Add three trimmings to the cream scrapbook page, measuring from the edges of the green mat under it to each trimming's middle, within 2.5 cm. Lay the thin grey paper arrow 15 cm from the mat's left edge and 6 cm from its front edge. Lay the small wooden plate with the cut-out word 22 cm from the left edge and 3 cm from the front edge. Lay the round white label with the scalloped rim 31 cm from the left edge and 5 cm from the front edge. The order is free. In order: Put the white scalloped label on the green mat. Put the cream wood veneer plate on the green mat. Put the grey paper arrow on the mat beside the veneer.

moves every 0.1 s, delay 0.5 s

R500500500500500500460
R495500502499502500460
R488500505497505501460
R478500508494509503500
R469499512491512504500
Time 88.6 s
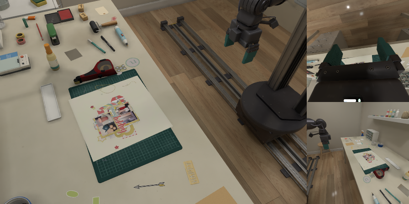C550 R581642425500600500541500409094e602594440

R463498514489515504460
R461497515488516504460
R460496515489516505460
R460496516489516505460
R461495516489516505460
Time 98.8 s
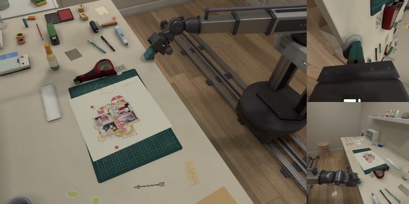C550 R499689477431565469441424474000e558657494

R515479506494500514500
R520475508493500515500
R521474509493500516500
R521473508493500516500
R520474507493501515500
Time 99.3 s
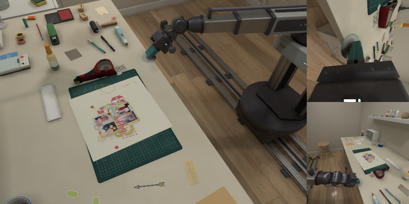C550 R501685478425557466448418477000e562657496

R514482505495501510500
R506492503
hold
hold
hold
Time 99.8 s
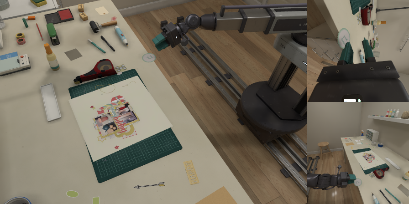C550 R511673482413532461471405487030e578657501

R500502500
R500508500e500509500
R500517500e500517500
R500525500e499522500
R500530500e499525500
R500530500e499525500
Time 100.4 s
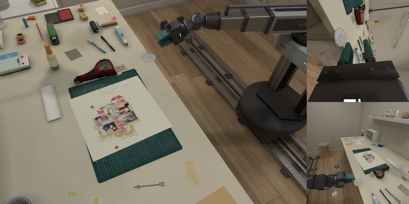C550 R512671482412528461474404489030e580657502

R500529500e499525500
R500525500e500524500
R500518500e501520500
hold
R500501500
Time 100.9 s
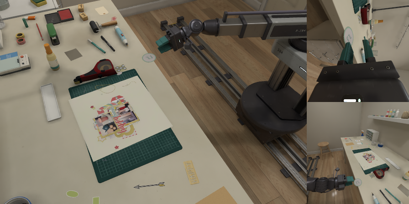C550 R512683482412529461473404488030e580668502

hold
hold
hold
R491500495
R483500491
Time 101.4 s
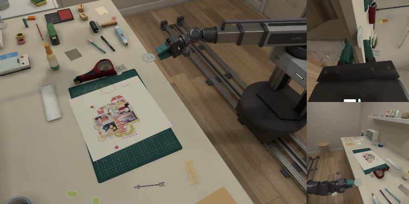C550 R512689482412528461475404489030e580676502

R480500490500499500500
R486499493
R493496497499500502500
R499493499499500504500
R501494501499500503500
hold
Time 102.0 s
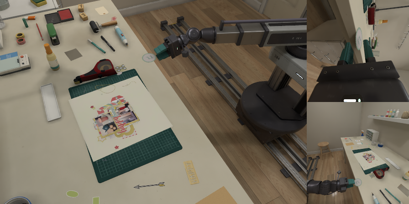C550 R508689480412528461475404489030e575675500

hold
R500500500500500500470
hold
hold
hold
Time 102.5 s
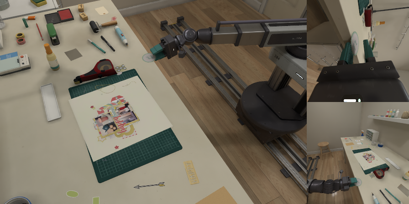C550 R505687479411524460478403490030e574675500

hold
hold
hold
hold
hold
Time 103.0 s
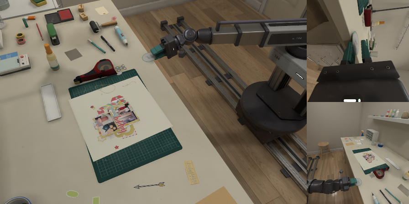C550 R505687479411524460478403490006e574675500

hold
R500498500
R500491500e500492499
R500483500e500483499
R500474500e501478500
R500470500e501476500
